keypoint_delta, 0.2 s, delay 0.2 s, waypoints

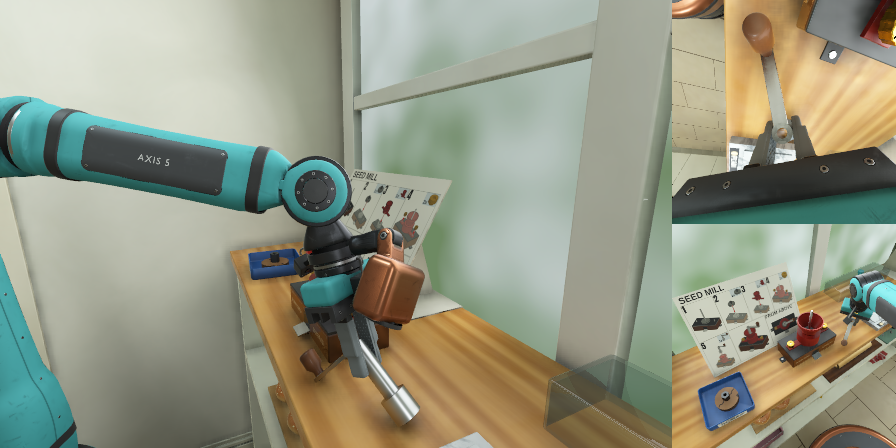R 30 271 399, 24 95 -19, 61 0 79, 22. Camera 334, -1 22 98, 100 3 0

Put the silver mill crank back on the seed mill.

R500490500507500509493500491
